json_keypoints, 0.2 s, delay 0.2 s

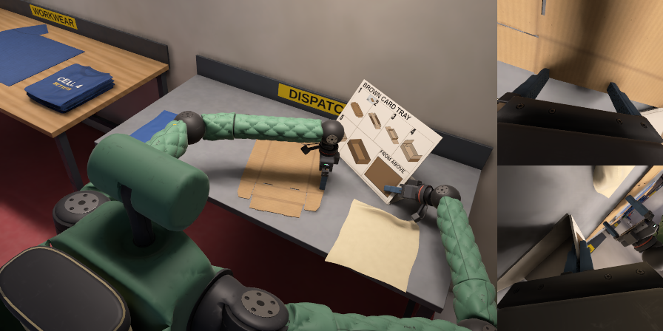R 918 -304 45, 22 87 -44, -74 44 50, 3. L 865 -69 25, 1 1 -100, 91 41 1, 110. Base. Camera -247 -439 1054, 64 41 -65, 55 -83 2
{"right": {"points": [891.3, -408.7, 98.3, 926.4, -309.5, 39.5, 909.4, -299.3, 50.9]}, "left": {"points": [864.3, -70.0, 145.3, 924.6, -41.9, 26.1, 806.1, -95.5, 24.5]}, "base": [0.0, 0.0, 0.000]}

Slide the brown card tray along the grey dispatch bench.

{"right": {"points": [890.1, -409.5, 97.8, 925.9, -310.5, 39.3, 911.0, -301.4, 49.1]}, "left": {"points": [862.1, -56.3, 143.3, 924.0, -34.2, 23.7, 801.7, -78.2, 22.9]}}
